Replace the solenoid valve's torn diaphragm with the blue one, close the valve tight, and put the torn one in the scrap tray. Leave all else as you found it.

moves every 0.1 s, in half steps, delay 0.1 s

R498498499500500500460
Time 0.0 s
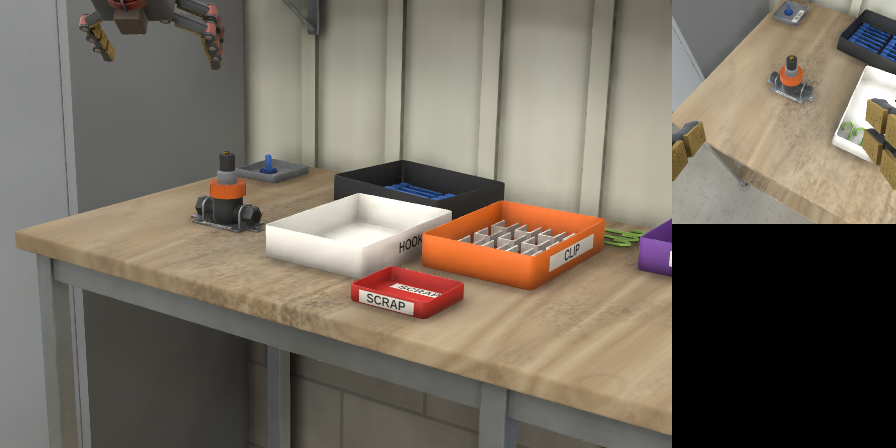C516 R443548623511561578599496489132e359437551

R500502512496502502460
R503510530489502503460
R505522557480504506500
R510532583470506510500
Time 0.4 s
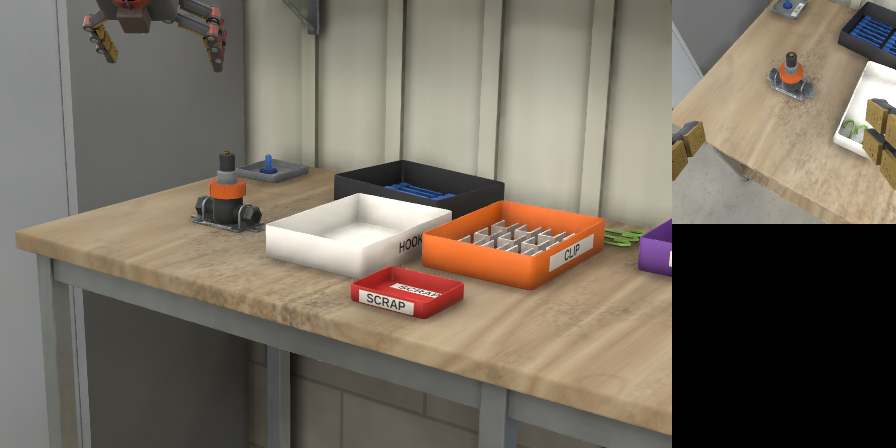C516 R444549627511566575599498488132e360437552

R515538603463510510500
R516544613460510511460
R514544614460510511460
R514544614459512510464
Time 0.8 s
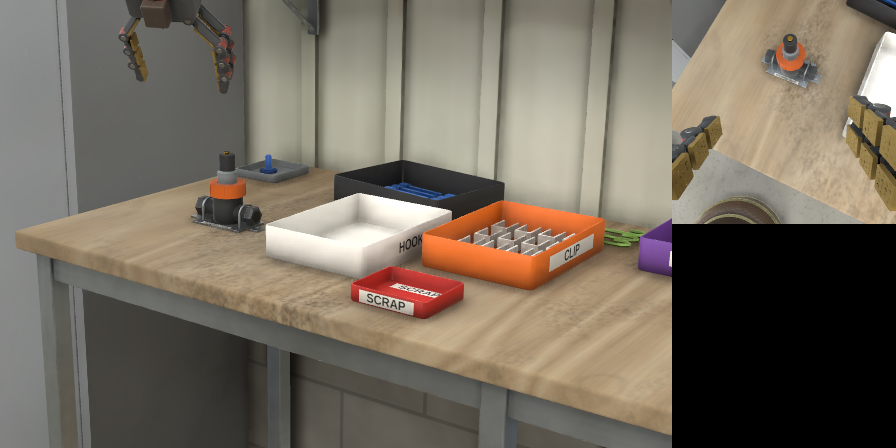C516 R447558648508583555598503481105e370437562

R516542613460512508500
R515544610462512509500
R513544597464512509500
R512542584468512506500
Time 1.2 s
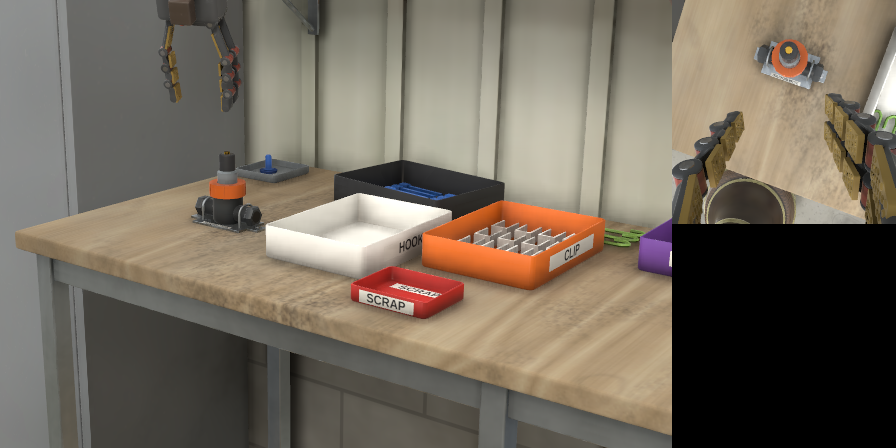C516 R451568672504596528596503473074e384445585

R511540575471510506500
R509540569474510505500
R507538561476508504500
R506528548482506503500
